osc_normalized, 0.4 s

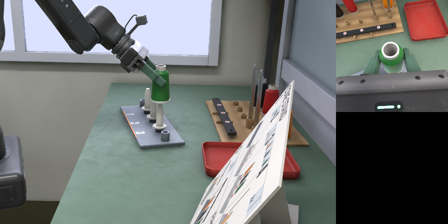R 546 4 166, 70 -31 -64, -41 -91 0, 45. Base. Camera 171 -1023 460, 34 88 -33, 94 -35 3

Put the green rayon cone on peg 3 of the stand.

[-0.004, -0.003, -0.133, 0.000, 0.000, 0.000, 0.36, 0.000, 0.000, 0.000]
